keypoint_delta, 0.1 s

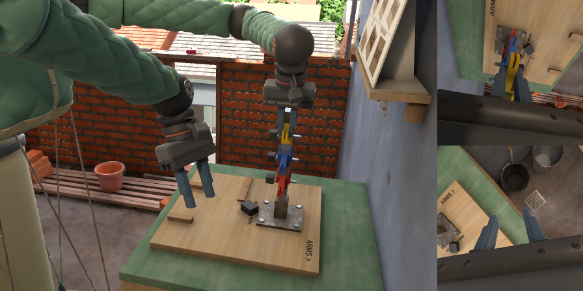R -34 411 653, 27 93 -26, -69 0 -73, 42. L 165 351 855, 4 99 15, -97 0 25, 13. Camera 652, 0 42 91, 100 -1 0

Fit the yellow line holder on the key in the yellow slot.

R500500500 L499516500514499497488499504
